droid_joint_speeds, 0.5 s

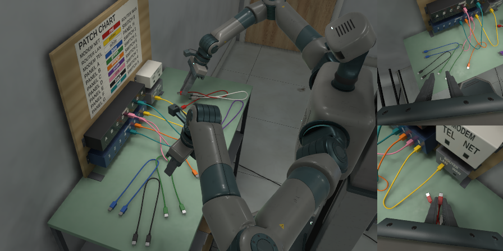R joints 109 51 -123 108 -96 46 -154, 662 -266 71, 36 23 -91, 55 -84 0, 14. L joints 129 73 -104 135 -82 83 -133, 473 336 259, 35 -10 -93, -26 -96 1, 36. Torso joints 633. Base. Camera 211 977 1054, 24 -70 -67, -94 -34 2

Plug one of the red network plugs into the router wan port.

[0.06, -0.29, 0.03, 0.04, -0.31, 0.35, 1.38, 1.00, 0.00, 0.00, 0.00, 0.00, 0.00, 0.00, 0.00, 0.72, 0.000, 0.000, 0.000, 0.000]
